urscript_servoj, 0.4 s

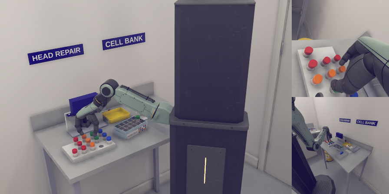R joints -87 11 102 1 -76 -2, 89 565 90, 0 0 -100, 2 100 0, 28, tips 19 23 148, 20 89 150, 8 52 89, -14 48 79. Torso joints 697. Base. Camera -1081 -27 821, 89 23 -40, 23 -97 -4
servoj([-1.5129, 0.1904, 1.7878, 0.0222, -1.3352, -0.0367])
rq_move(193)
set_thumb([0.019, 0.023, 0.148])
set_index([0.020, 0.089, 0.150])
set_middle([0.008, 0.052, 0.089])
set_ring([-0.014, 0.048, 0.079])
set_torso([0.697])
set_base([0.000, 0.000, 0.0000])

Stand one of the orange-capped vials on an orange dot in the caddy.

servoj([-1.5183, 0.1883, 1.7579, 0.0203, -1.3031, -0.0314])
set_thumb([0.019, 0.023, 0.149])
set_index([0.019, 0.088, 0.150])
set_base([0.000, 0.000, 0.0002])
